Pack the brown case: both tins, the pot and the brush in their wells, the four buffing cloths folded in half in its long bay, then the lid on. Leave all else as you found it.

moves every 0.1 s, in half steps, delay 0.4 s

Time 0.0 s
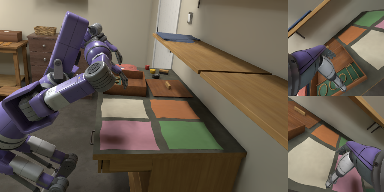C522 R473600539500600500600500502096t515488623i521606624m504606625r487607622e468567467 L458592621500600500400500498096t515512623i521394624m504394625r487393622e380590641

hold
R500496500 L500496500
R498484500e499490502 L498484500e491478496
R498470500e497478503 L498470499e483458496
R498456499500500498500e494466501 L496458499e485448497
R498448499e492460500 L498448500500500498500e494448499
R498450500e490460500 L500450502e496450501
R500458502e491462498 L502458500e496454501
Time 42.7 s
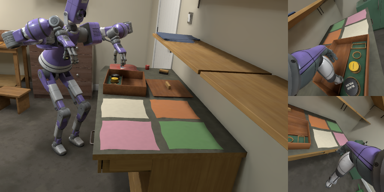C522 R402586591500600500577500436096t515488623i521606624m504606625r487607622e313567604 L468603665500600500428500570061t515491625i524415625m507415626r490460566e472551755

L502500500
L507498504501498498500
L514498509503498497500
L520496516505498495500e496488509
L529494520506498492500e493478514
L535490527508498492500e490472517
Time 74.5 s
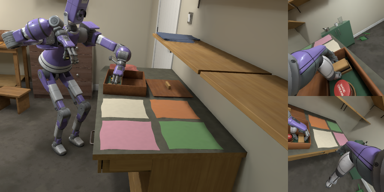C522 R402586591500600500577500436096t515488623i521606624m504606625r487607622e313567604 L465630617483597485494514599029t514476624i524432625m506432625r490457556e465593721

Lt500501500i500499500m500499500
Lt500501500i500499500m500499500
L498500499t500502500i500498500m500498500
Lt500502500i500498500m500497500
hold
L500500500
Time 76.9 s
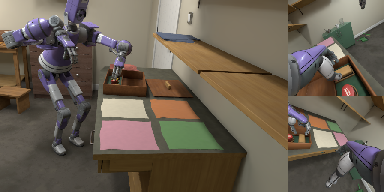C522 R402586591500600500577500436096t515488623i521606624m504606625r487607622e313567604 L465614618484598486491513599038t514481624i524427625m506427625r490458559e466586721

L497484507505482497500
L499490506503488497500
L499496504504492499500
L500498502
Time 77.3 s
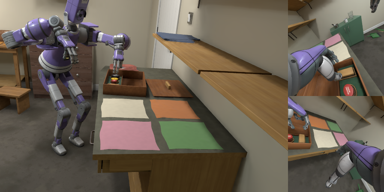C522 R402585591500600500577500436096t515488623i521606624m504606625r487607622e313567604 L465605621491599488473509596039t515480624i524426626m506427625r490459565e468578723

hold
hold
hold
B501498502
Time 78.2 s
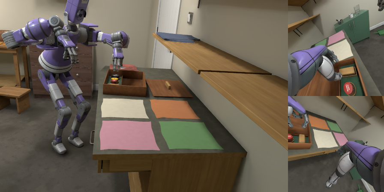C522 R402585591500600500577500437096t515488623i521606624m504606625r487607622e314567603 L465603623494599491464506593039t515480624i524426626m506427625r490460566e468575722

B507482517
B508479519
B509477521
B509475522
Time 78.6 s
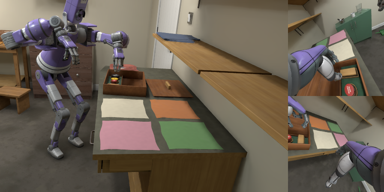C522 R404585588500600500579500439096t515488623i521606624m504606625r487607622e316567598 L467603621494599491462506592039t515480624i524426626m506427625r490460566e467575721

B510473524
B511470527
B512469528
B513468529
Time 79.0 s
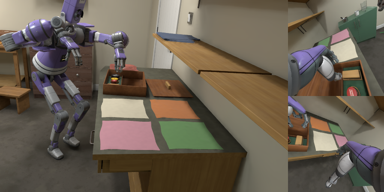C522 R410586582500600500583500444096t515488623i521606624m504606625r487607622e320567587 L470603618494599490456506590039t515480624i524426626m506427625r490460566e464575719

B513467530
B514465532
B514464533
B515463534
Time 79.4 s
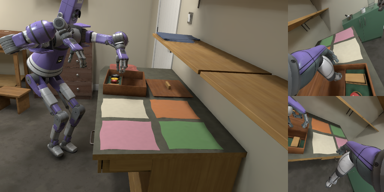C522 R417586574500600500587500451096t515488623i521606624m504606625r487607622e327567573 L474603615495599490449506586039t515480624i524426626m506427625r490460566e460575715

B515461535
B516461536
B516461535
B516460536
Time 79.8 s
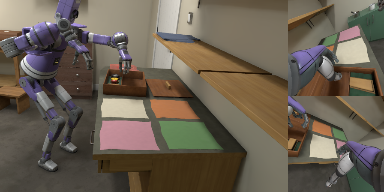C522 R427586566500600500591500459096t515488623i521606624m504606625r487607622e337567556 L480603612496599489441506581039t515480624i524426626m506427625r490460566e457575711

B515460536
B515460536
B516461535
B516462535
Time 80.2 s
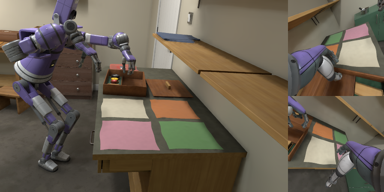C522 R439585557500600500595500469096t515488623i521606624m504606625r487607622e351567539 L487603610497599489433506574039t515480624i524426626m506427625r490460566e453575705

B515462536
B515462534
B515462534
B514464532
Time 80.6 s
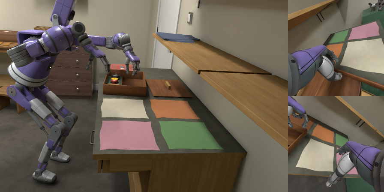C522 R450585551500600500598500479096t515488623i521606624m504606625r487607622e366567522 L492603608499599489426506567039t515480624i524426626m506427625r490460566e450575698

B513466531
B513468529
B512469529
B511470527
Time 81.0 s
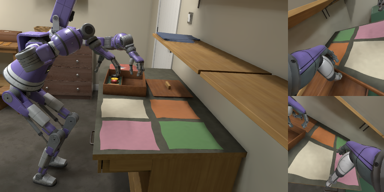C522 R463585546500600500599500489096t515488623i521606624m504606625r487607622e383567508 L499603606500599489420506559039t515480624i524426626m506427625r490460566e447575692

B510472525
B510474523
B509477521
B509479519
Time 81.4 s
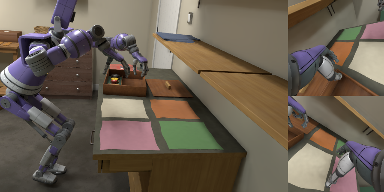C522 R475585542500600500600500498096t515488623i521606624m504606625r487607622e398567498 L505603606501599489415506552039t515480624i524426626m506427625r490460566e446575687

B507481517
B506484515
B505486513
B504489510
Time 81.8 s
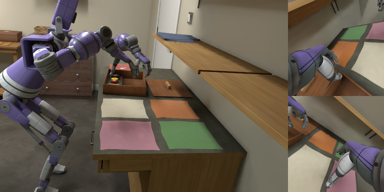C522 R484586540500600500600500505096t515488623i521606624m504606625r487607622e410567490 L510603606501599489411506546039t515480624i524426626m506427625r490460566e445575682

B503492507
B502494505
hold
hold
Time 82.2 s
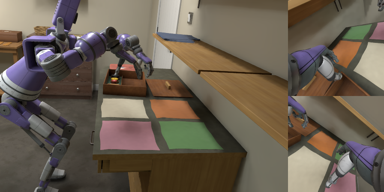C522 R491586539500600500600500510096t515488623i521606624m504606625r487607622e419567486 L513603606502599489409506541039t515480624i524426626m506427625r490460566e445575679

hold
hold
hold
hold
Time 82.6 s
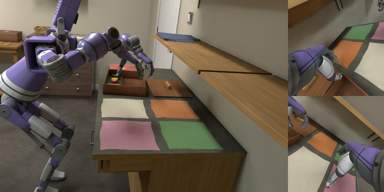C522 R492586539500600500599500511096t515488623i521606624m504606625r487607622e422567484 L514603606502599489409506540039t515480624i524426626m506427625r490460566e444575678

Lt500501500i500498500m500499500
Lt500508501i499490502m500494501r500501505
Lt500519501i498479501m500484501r499498527
Lt500527500i497476500m499475501r497471551
Lt500524498i498479497m498474499r496443550
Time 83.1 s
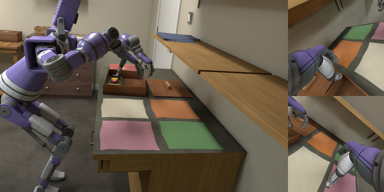C522 R492586539500600500599500511096t515488623i521606624m504606625r487607622e422567484 L514603606502599489409506540039t515480624i524426626m506426625r490460566e444575678

Li499488497r498442529
Lr500465507
Lr501482498
Lr500490498
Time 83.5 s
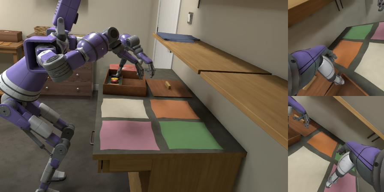C522 R492586539500600500599500511096t515488623i521606624m504606625r487607622e422567484 L514603606502599489409506540082t515502625i522402627m505406627r488449607e444575678

Lm500499500r500493498
hold
hold
hold
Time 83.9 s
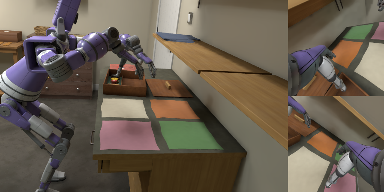C522 R492586539500600500599500511096t515488623i521606624m504606625r487607622e422567484 L514603606502599489409506540096t515512623i521397625m504394625r487398623e444575678

R500506498t500501501i500499501m500498500r500498500 L495500495500496500500t500499501i500498500m500502500r500501500
R500514498t500506502i500497501r500494500 L487500489502492500500t500496501i500501500m500503500r500503500
R499524496t500521504i500489503m500493501 L477500481502486500500t500493502i500501500m500501500r500504500
R497532495t500506501i500493501m500496500r500497500 L469502474504482501500t500485503i500505501m500502500r500505500
R496538493500498498500t500503500m500495500r500495500 L462504470504478501500t500495501i500505501m500504500r500504500
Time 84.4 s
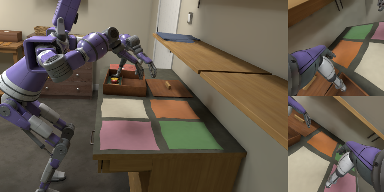C522 R492586539500600500599500511096t515488623i521606624m504606625r487607622e422567484 L514603606502599489408506540096t515512623i521397625m504394626r487393621e444575678

R496544491t500496498i500497498m500494499r500495500 L459506466504476501500i500506500m500507500r500505500
R496546493502498500500t500500499i500498499m500496500r500495500 L457508465504476501500m500510500r500505500
R498546492t500504500i500495500m500494500r500494500 L457510465505474503500t500499499i500505500m500506500r500507500
R499544494t500504500i500494500m500495500 L459512466505474503500t500493499i500504500m500505500
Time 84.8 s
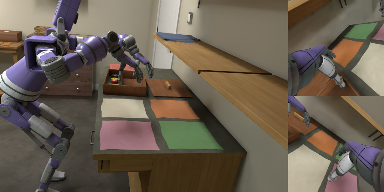C522 R492591538500600500599500511083t515501626i521596626m504601626r488601622e420569483 L509603602503600492404505529089t515502626i521400625m504396625r487398621e445574677

R499546494500500498500t500507500m500493500r500493500 L459514466504476501500t500491499i500507500m500507500r500507500e512490456
R497548495t500509500i500495500 L459518466504476501500t500491500i500509500m500510500r500505500
R497546497t500505500i500494500m500493500r500495500 L459520466505478503500t501493500i500505500m500504499r500507500
R499546496500498500500t500503500i500494500r500495500 L462528468505480503500t500499500i500501500m500501500r500502500
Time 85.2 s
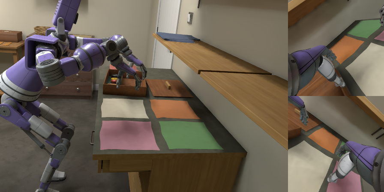C522 R491601536501600500599499513078t515500625i521593625m504594625r488594622e415571481 L499605594503600495401504511081t515502625i521406626m504406625r487405621e447573671

R499546496t500503500i500495500m500495500r500495500 L467532471503484503500t500497500i500504500m500504500r500505500
R500546498i500495500m500495500r500495500 L474542477502490501500t500497500r500505500
R500546500t500503500i500495500m500495500r500495500 L480548486t500496500m500505500r500505500
R500546500t500503500m500495500r500495500 L488552491500498500500t500496500i500505500m500505500r500505500e499524494
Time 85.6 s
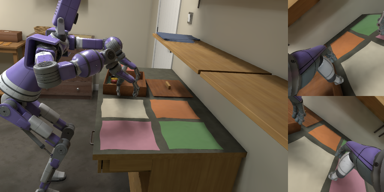C522 R491611535501600500599499513063t515508625i521585625m504587625r488587622e412574480 L491609587503600499400503493062t515491625i521414626m504413625r487413621e449572662

R500546500t500503500i500497500m500495500r500496500 L492554494t500496500i500505500m500505500r500505500e499522494
R500546498t500504500m500497500r500497500 L495554495t500496500i500505500m500505500
R500546500t500504500m500498500 L498554499t500496500r500503500
R500540500i500498500 L498548499t501489499i500507499m500503499
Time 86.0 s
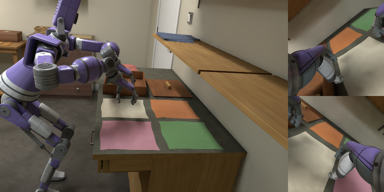C522 R491620535501600500599499513055t515511625i521580625m504581625r488582622e411575479 L486617583502600500401502487056t515489625i521418626m504417625r488417621e450577655

R500530500t501513498i500492499m500495499 L500538500t500499500i500501500m500501500
R500522500t500503500i500498500m500499500 L500526500t500501500i500499500
R500514500t500499500i500502500m500501500 L500516500
R500508500 L500508500
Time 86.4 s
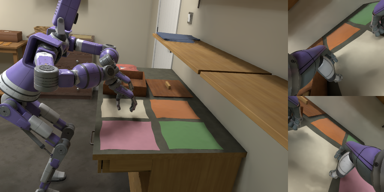C522 R491631535501600500599499513047t515515625i521577625m504577625r488578622e411578479 L484630582502600500401502486045t515484625i521423626m504423625r488423621e449583654

hold
hold
hold
R500502502 L500504500
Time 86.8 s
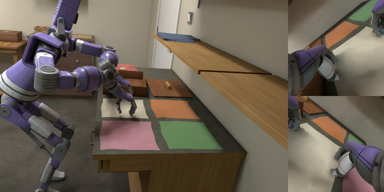C522 R491635535501600500599499513041t515519624i521575625m504576625r488577622e411579479 L484635582502600500401502486043t515483624i521424625m504424625r488423621e449586654

R500510502 L500510500
R500514500 L500514500
R500512500 L500512500
R500510500 L500510500
R500510500 L500510500
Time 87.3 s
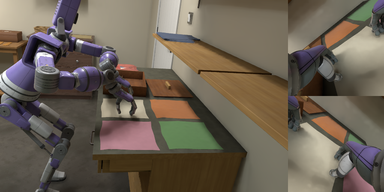C522 R491635535501600500599499513044t515517624i521576625m504577625r488577622e411579479 L484635582502600500401502486044t515483624i521424625m504424625r488423621e449587654

hold
R500508498
L500508500
hold
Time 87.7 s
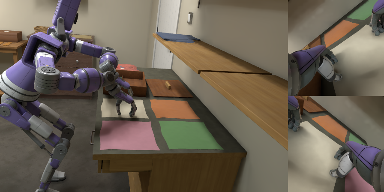C522 R491638535502600500599498513044t515517624i521576625m504577625r488577622e411580480 L484638582502600500401502486044t515483624i521424625m504424625r488423621e449588654

hold
L500506500
R500506500
hold
hold
L500508500t500501501
R500508498
hold
Lt501502500
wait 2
L500508500500500502500
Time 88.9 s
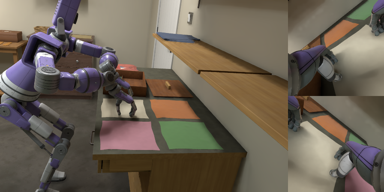C522 R491638535501600500599499514044t515517624i521576625m504577625r488577622e411580480 L484638582502600500401502486043t515482625i521424625m504424625r488423621e449588654

R500506500500500502500
L500506500500500502500
R502506500499500502500t501499501 L500508500499500504500t501502500m500499500
R500508500499500502500
R500506498500500502500 Lt500501500
R500508498t501499500 L500508500t500499500
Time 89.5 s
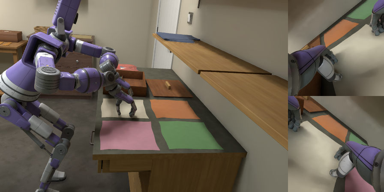C522 R491638535500600500599500514044t515518624i521576625m504577625r488577622e412580480 L484638582501600500401501486043t515482624i521424625m504424625r488423621e449588654

hold
hold
Rt501499500
Rm500500501
